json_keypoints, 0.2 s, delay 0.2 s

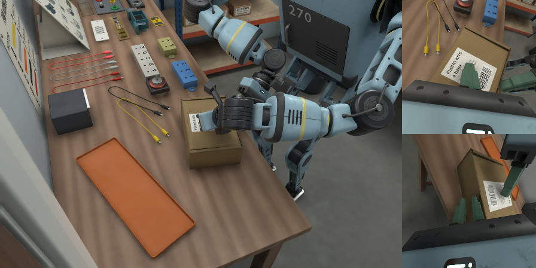R 464 61 60, 78 19 -60, 62 -38 68, 14. L 563 19 92, -17 -70 -70, -97 24 -1, 0. Base. Camera 1001 511 729, -44 -52 -73, -78 63 2
{"right": {"points": [370.5, 37.7, 131.6, 452.9, 67.5, 47.9, 474.2, 54.6, 71.2]}, "left": {"points": [583.1, 102.2, 175.8, 553.5, 21.0, 91.9, 572.9, 16.1, 92.2]}, "base": [0.0, 0.0, 0.000]}

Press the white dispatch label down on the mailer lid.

{"right": {"points": [372.2, 37.5, 131.5, 454.7, 67.0, 47.6, 476.1, 54.0, 71.2]}, "left": {"points": [541.1, 126.0, 172.7, 510.0, 45.9, 88.3, 529.7, 40.8, 88.3]}, "base": [0.0, 0.2, 0.000]}
